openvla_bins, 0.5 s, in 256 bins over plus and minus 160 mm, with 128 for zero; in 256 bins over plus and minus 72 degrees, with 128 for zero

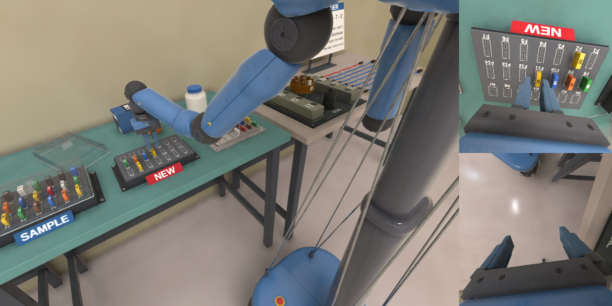R 707 -178 1117, 6 80 60, -74 -36 56, 94. L -309 -33 952, 6 80 60, -86 35 -38, 22. Base. Camera 614, -6 -80 -60

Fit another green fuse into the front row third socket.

128 128 128 128 128 128 255 189 97 157 133 195 178 61 128 128 128
